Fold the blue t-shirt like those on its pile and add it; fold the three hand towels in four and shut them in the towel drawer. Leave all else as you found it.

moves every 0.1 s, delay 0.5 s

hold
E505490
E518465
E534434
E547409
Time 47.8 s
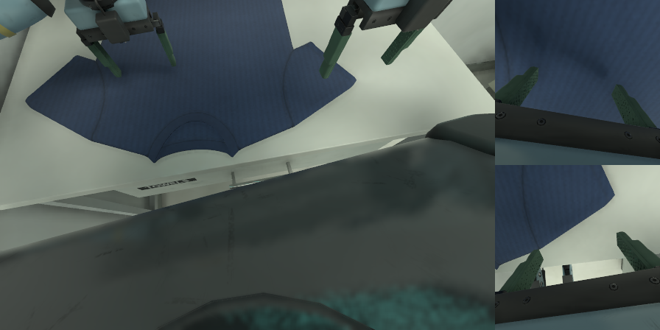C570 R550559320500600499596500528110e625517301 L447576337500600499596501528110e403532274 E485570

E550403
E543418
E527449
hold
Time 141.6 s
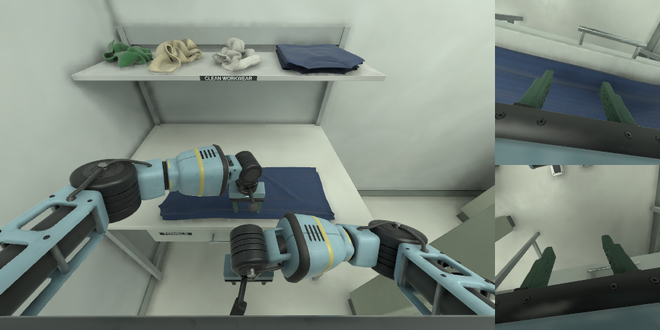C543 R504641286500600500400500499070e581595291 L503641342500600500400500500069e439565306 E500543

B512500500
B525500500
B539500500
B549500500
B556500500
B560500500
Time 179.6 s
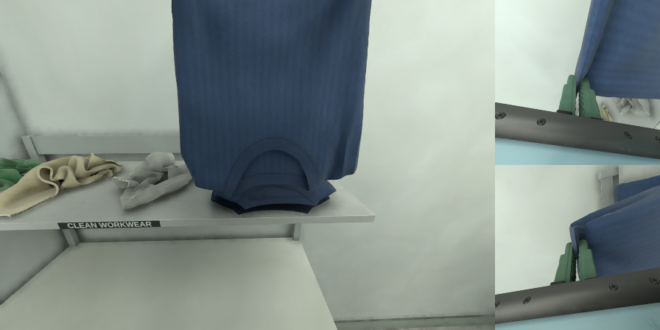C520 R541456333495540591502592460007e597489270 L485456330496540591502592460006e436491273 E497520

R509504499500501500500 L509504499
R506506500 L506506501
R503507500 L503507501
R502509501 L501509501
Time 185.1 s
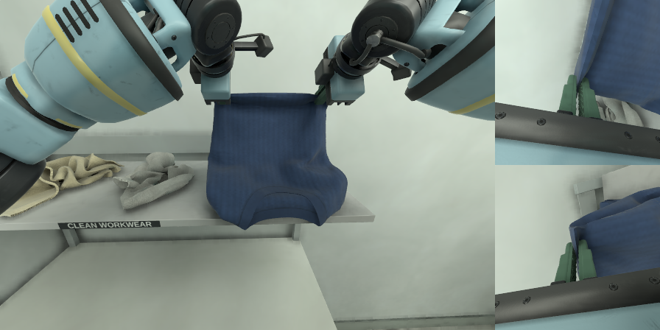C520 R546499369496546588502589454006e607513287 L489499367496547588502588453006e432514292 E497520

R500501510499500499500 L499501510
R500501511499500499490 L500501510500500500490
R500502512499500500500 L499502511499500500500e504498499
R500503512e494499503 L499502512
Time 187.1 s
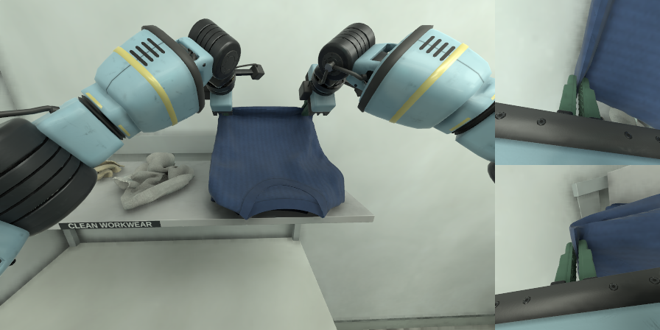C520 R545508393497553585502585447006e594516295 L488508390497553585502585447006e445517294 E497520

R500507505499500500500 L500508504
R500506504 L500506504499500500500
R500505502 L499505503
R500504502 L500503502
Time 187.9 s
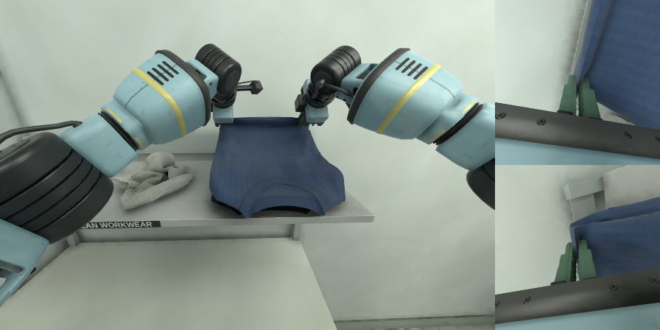C520 R545516398497555584503584445006e591519298 L488516396497555583502584445006e448521296 E497520

hold
hold
hold
hold
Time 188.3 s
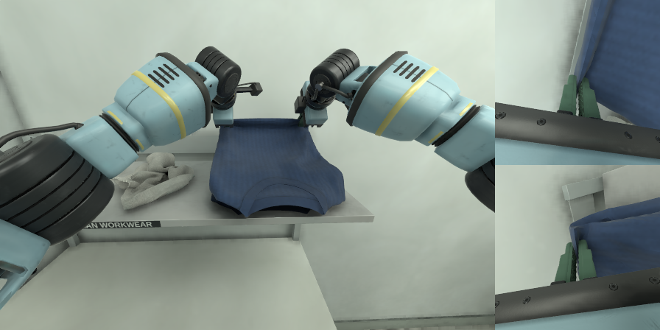C520 R545517399497555584503584445006e591519298 L488517396497555583502584445006e448522296 E497520

hold
R501501501 L500501501
R501502502500500500508 L500502503500500500508
R500504504 L500503504
R500504505500500500505 L500504505500500500505
R500505506 L500505506
R500506506500500500504 L499506507501500500504
R500507507 L500507507
R500508508501500500490 L500508508500500500490
R500509508 L500509508
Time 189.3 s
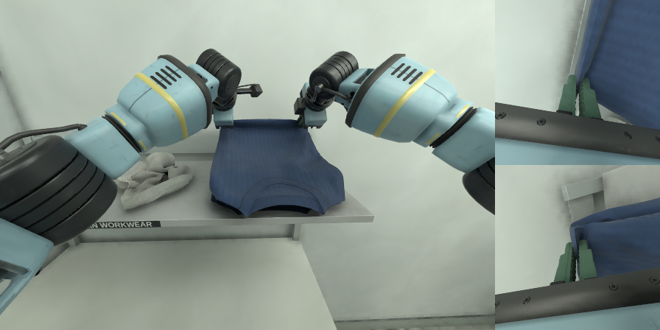C520 R545518400497555583503584445007e591520298 L488518397497555583502583445007e449522296 E497520

R500510507 L499509508
R499509507 L499509508
R500510507 L500510507
R500511507 L500511506
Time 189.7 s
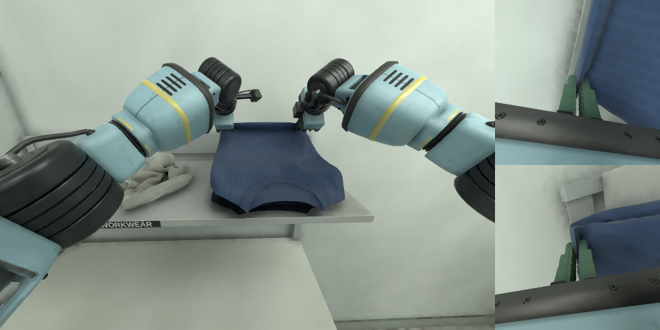C520 R545521403497555584503584445006e590522300 L488521401497555584502584445006e452524296 E497520

R500511507 L500511506
R500510506 L499510506
R500509505 L500509506
R500509504 L500509505
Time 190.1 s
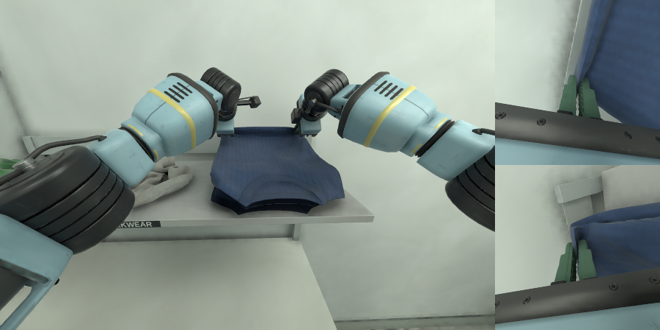C520 R545525406497554584502584446006e589524300 L488525404497555584502584445006e454525296 E497520

R500508504 L500508504
R500507503 L499507503
R500506502 L499506502
R500505502 L499505502
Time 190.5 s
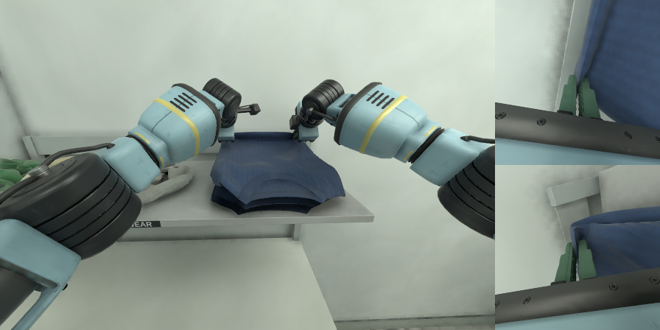C520 R545530409497554584502584446006e587526302 L488530407497555584502584445006e456528297 E497520

R500504502 L500504502
hold
hold
hold
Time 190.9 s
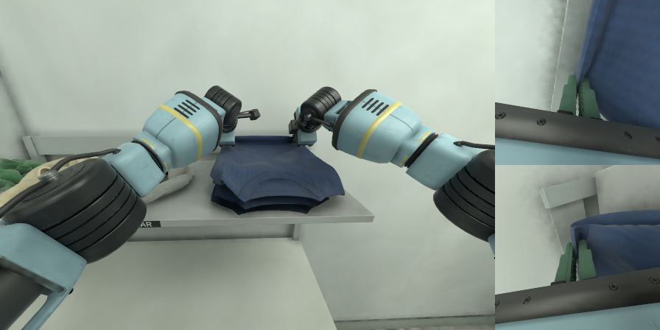C520 R544533410497554584502584446006e587528302 L488533408497555584502584445006e456529297 E497520

hold
hold
hold
hold
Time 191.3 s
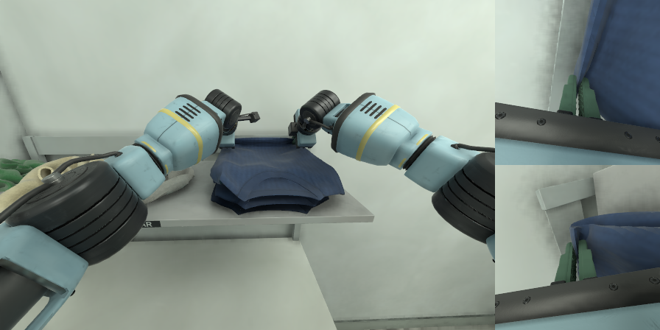C520 R544534411497554584502584446006e587529303 L488534408497555584502584445006e456530298 E497520

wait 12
R500500500500500500529 L500500500500499500529
hold
hold
hold
hold
hold
hold
hold
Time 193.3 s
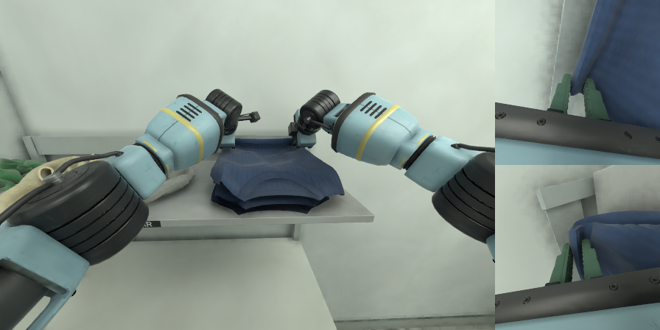C520 R544534411497554584502584446030e587529303 L488534408496555584503584445034e457530297 E497520

R500499498 L500499498
R500498496 L500497496
R500496495 L499496495
R500495494 L500495493
R501493492 L500494492
R501492490 L500493491
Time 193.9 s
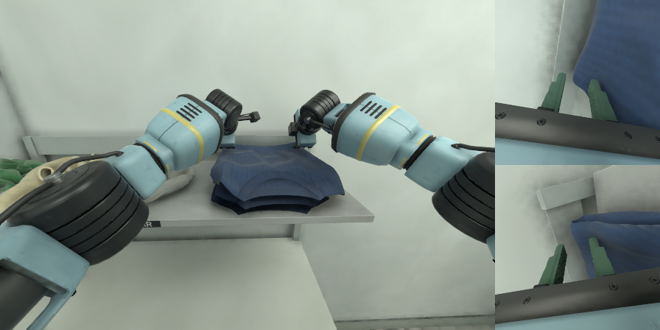C520 R544534411497554584502584446035e587529303 L488534408496555584503584445035e457530297 E497520

R500491489 L501491489
R500490489 L501490488
R500490488 L500489488
R500489488 L500489488
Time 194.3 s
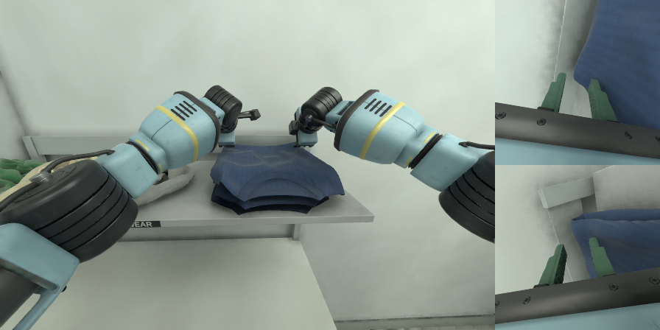C520 R545532408497554584502584446035e590527302 L488532405496555584503584445035e452530298 E497520

R500488488 L501488488e490492497
R501488488 L500488488
R501488488 L500487488
R500485488500500501500 L501487488
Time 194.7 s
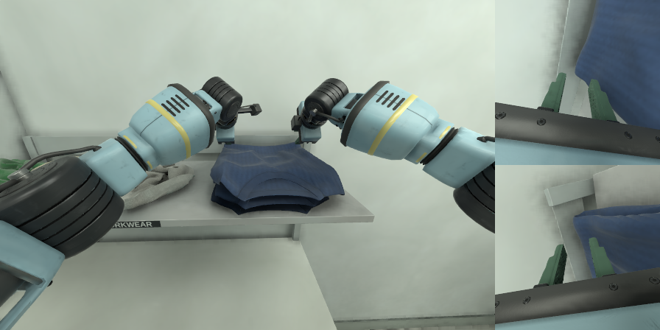C520 R545528402497554584502584446035e593525300 L488528400496555584503584445035e447528298 E497520

R500488489 L501488489
R500489490 L500489491
R501489491 L500489491
R501490492 L500490492
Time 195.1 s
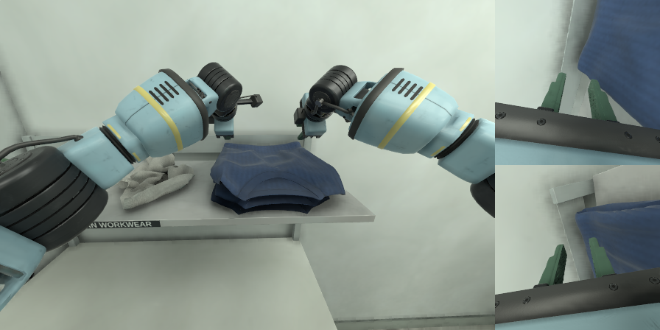C520 R545522397497554584502584446035e596522297 L488522394496555584503584445035e443525297 E497520

R500492494 L501491493
R500493495 L500493495
R500494496 L500495497
R500496497 L500496497
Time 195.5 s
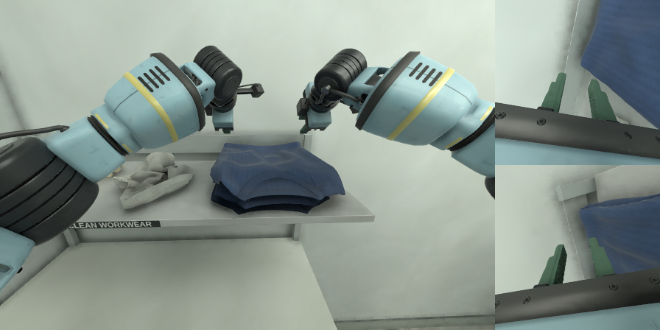C520 R545517392496554584502584446035e597520296 L488517390496555584503584445035e442522296 E497520

R500498499
L500499500
hold
hold
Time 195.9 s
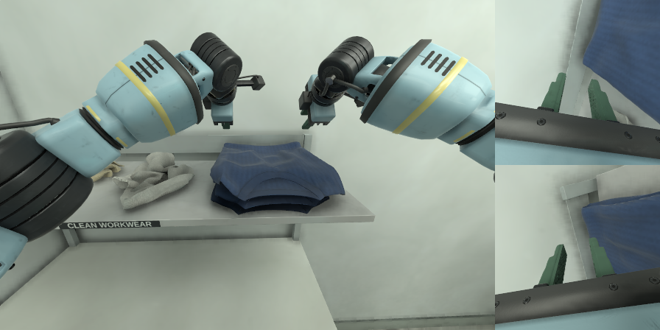C520 R545513390496554584502584446035e597518295 L488513388496555584503584445035e441520295 E497520

E502500
E519501
E548504
E579507
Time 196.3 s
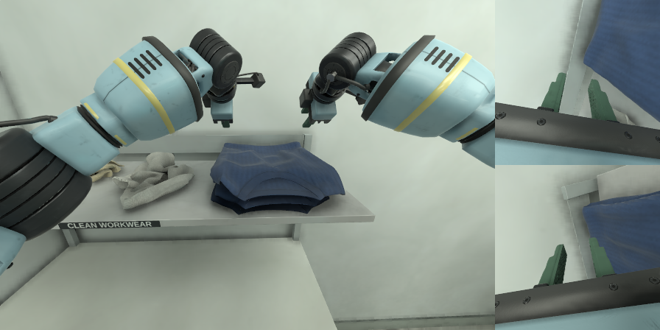C520 R545513389496555584502584446035e597518295 L489513387496555584503584445035e441520295 E497520

E595509
E590509
E564507
hold
hold
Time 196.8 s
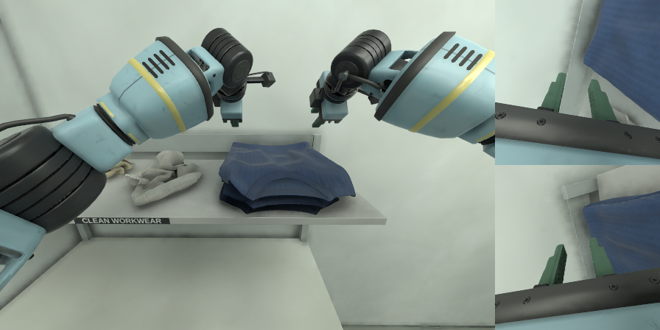C520 R557513386503555584498584446035e602518288 L500513388502555584499584445035e447520300 E501520

hold
hold
hold
hold
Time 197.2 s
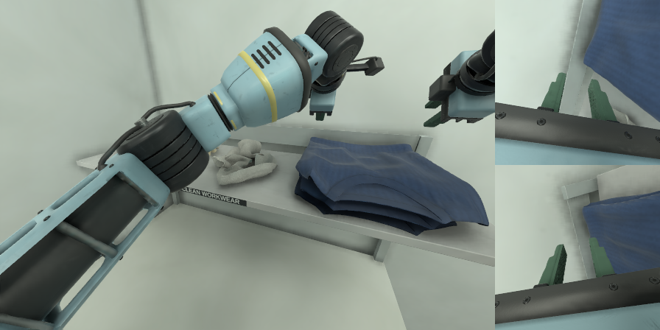C522 R614512353535555576477584451035e618517245 L563512377535555576477584450035e479519317 E524523

L495500499499500499500
L491501497497500498500
R499500500 L486501496495500498500
L483501495494499497500
L479501495493499497500
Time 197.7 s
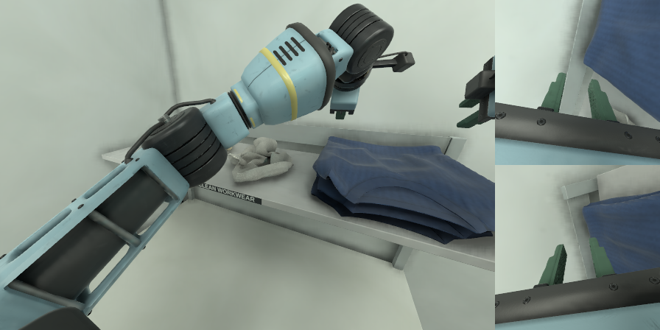C523 R618512350537555575475584451035e618517242 L567512376537555575476584451035e481519317 E526523

L477502494492499496500
L473503492491498495500
L470504491490498495500
L468504491489498495500e472504509
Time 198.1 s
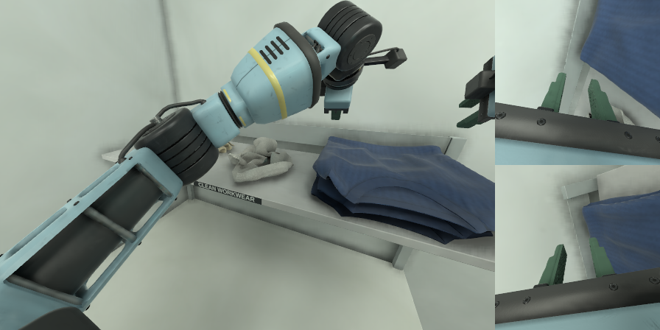C523 R618512350537555575475584451035e618517242 L562512374538558572479582446035e478519320 E526523

L467504490488498495500
L466504489487499494500
L465506489486498494500
L464506489486498494500
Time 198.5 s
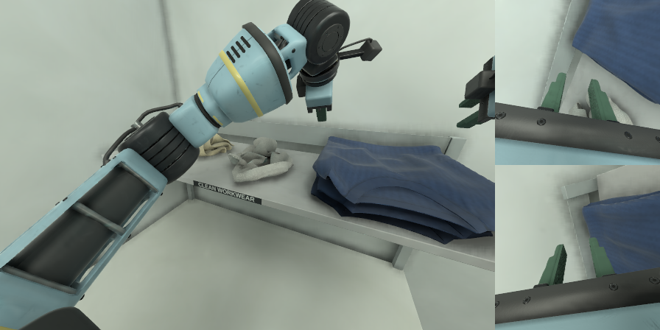C523 R618512350537555575475584451035e618517242 L549513370541564565487574435035e465522325 E526523

L464506488486498494500
L465508488485497493500
L465508489486496493500
L466511490486495494500
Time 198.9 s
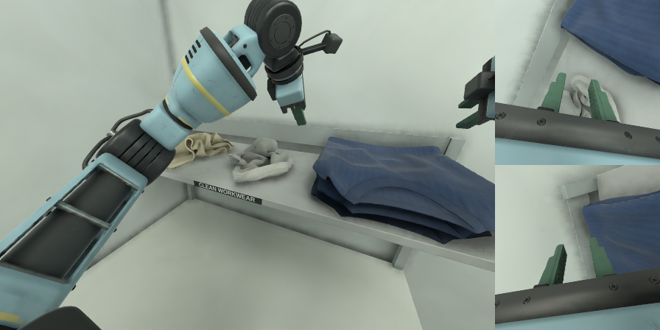C523 R618512351537555575475584451035e618517242 L534515366545572553495561421035e452526329 E526523

L468514490487495494500e467515499
L470517490487495494500e467517498
L471518490488495494500
L473518491489495495500
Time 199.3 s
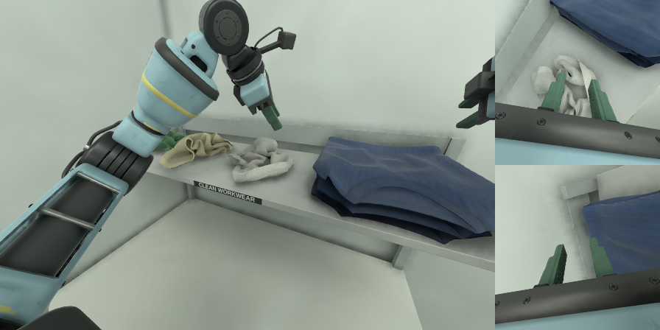C523 R618512351537555575475584451035e618517242 L519518360551576539505543410035e439533331 E526523

L476518492490495495500
L479518492490496495500
L481517493491497496500
L484515495493497497500
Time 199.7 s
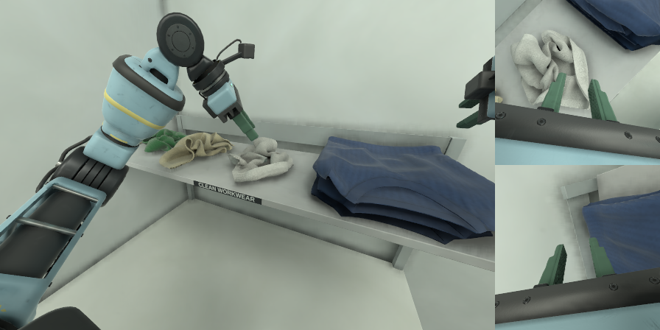C523 R618512350537555575475584451035e618517242 L505525356556578529516524404035e424540330 E526523

L487513496494497498500
L490509496495498498500
L493507497496499498500
hold
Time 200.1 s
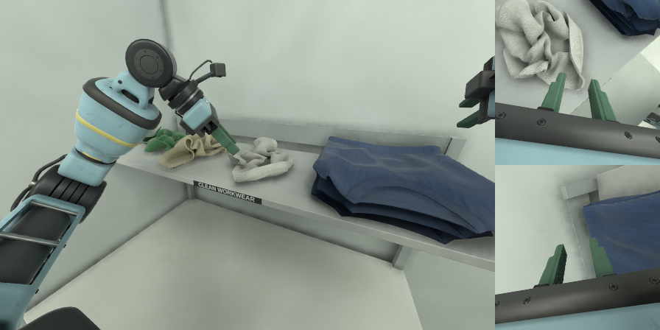C523 R618512350537555575476584451035e618517242 L496532352560577522523510403035e415547328 E526523

hold
L500500500
hold
L500501500
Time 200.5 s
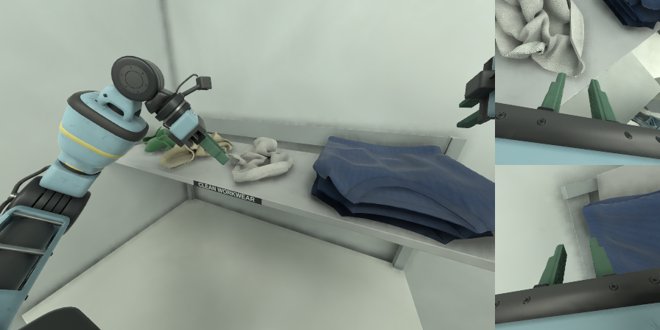C523 R618512350537555575475584451035e618517242 L490537350562576518527501404035e406552324 E526523

L502502499
L505504499
L509507499
L511510499
L512512499
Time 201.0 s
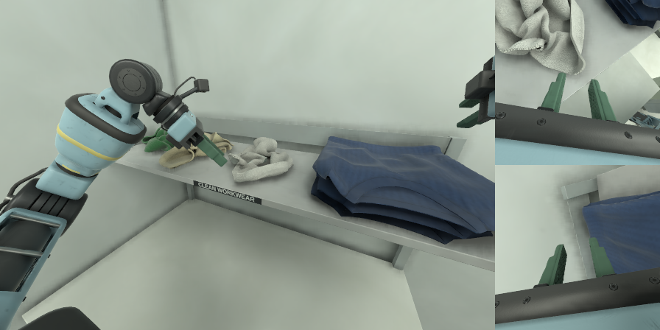C523 R618512350537555575475584451035e618517242 L490538350562576518527500404035e406552324 E526523

L512514500
L513514501
L512515502
L511513503
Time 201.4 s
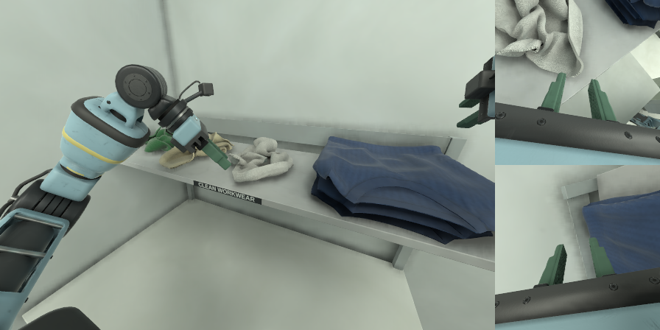C523 R618512350537555575475584451035e618517242 L493541350562576518527500404035e407553324 E526523

L509511503
L507509502
L505507502
hold
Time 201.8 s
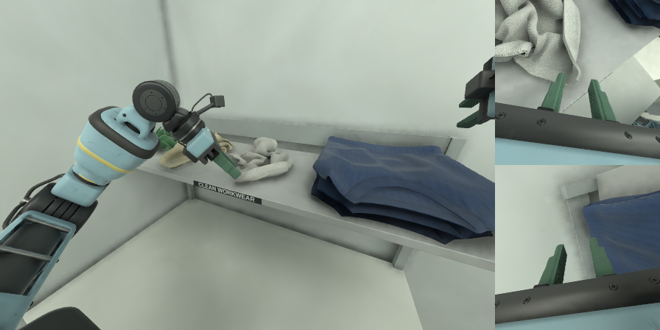C523 R618512350537555575475584451035e618517242 L498546350562576518527500404035e409556325 E526523

hold
L500500500
hold
L500500500500500500465
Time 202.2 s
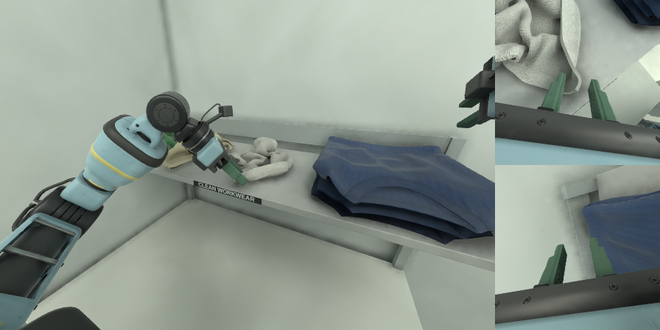C523 R618512350537555575475584451035e618517242 L502551351562576518527500404035e411558326 E526523

hold
hold
hold
hold
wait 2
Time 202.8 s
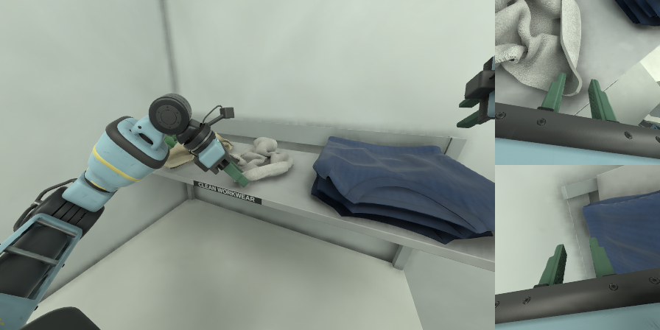C523 R618512350537555575475584451035e618517242 L502552351562576518527500404024e411558326 E526523

hold
hold
hold
L500497500
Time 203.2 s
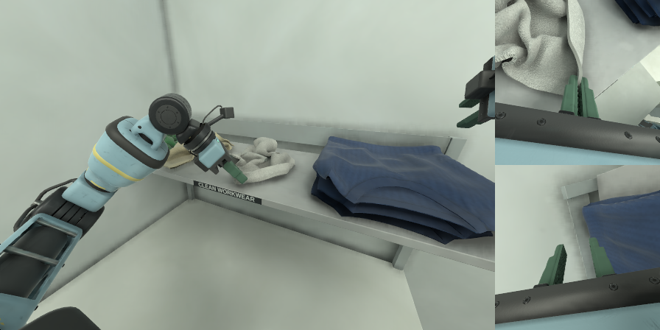C523 R618512350537555575475584451035e618517242 L502552351562576518527500404003e411558326 E526523

L501493501
L501489501501500500500
L501487501
L502484501501499500500
L502482501502499500500
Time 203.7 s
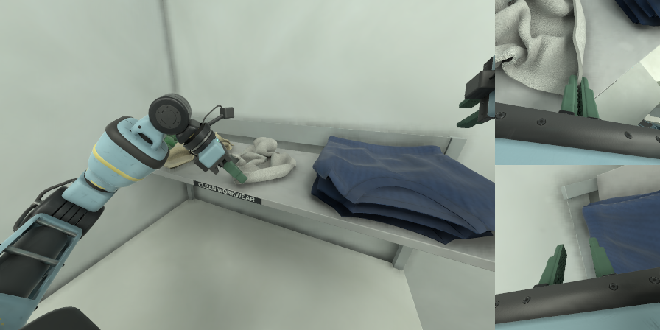C523 R618512350537555575475584451035e618517242 L502551351562576518527500404003e411558326 E526523

L502479502502499500500
L502476502502499500500
L503474501502499500500
L503473501502499500500
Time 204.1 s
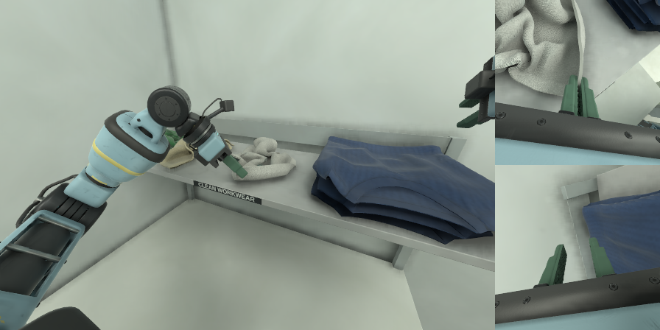C523 R618512350537555575475584451035e618517242 L503546352562576518527501404003e414555327 E526523

L503471502503499499500
L503470502504499499500
L503468502505499499500e509479500
L503466502507500498500
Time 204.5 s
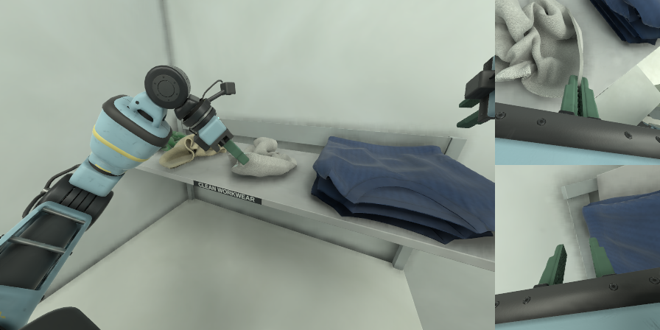C523 R618512350537555575475584451035e618517242 L503536352562576522529504404003e418549329 E526523

L503466502509500498500
L504466501509499498500
L504466502509499498500
L504466502509499498500
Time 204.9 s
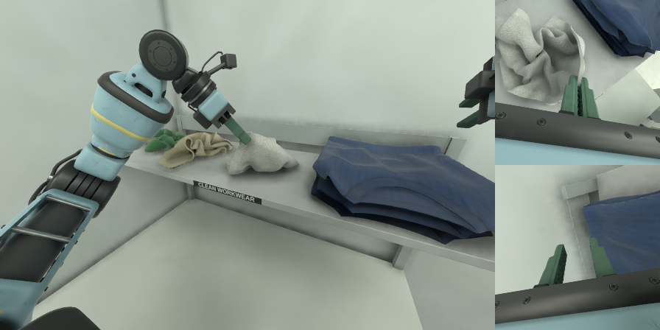C523 R618512350537555575475584451035e618517242 L505525353562574525530507405003e423544330 E526523

L504467501508499498500
L504468501508499498500
L503470501508500498500
L503471501507500498500
